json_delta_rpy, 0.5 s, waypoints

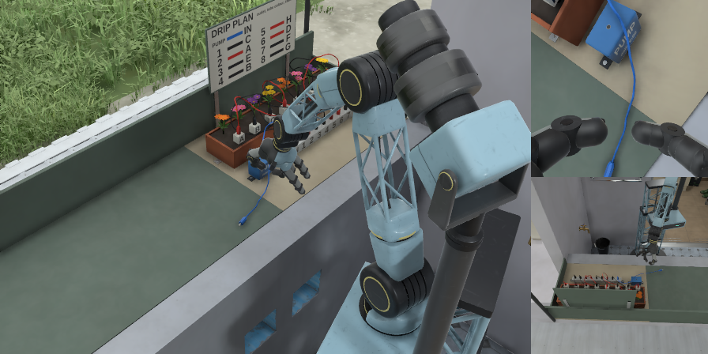R 590 -338 1048, 39 -23 -89, -91 -26 -33, 22, tips 0 -24 157, 30 124 157, 0 22 160, -30 124 157. Camera -88 957 2276, 36 -67 -65, -88 -47 0

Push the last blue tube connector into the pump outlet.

{"arm": {"position": {"x": 19.5, "y": 121.5, "z": -41.9}, "rotation": {"roll": 16.3, "pitch": 16.5, "yaw": -8.8}, "thumb": {"thumb_x": 0.0, "thumb_y": 0.1, "thumb_z": 0.1}, "index": {"index_x": 0.0, "index_y": -0.5, "index_z": 0.5}, "middle": {"middle_x": 0.0, "middle_y": 0.3, "middle_z": -0.7}, "ring": {"ring_x": 0.0, "ring_y": -0.2, "ring_z": 0.3}}}
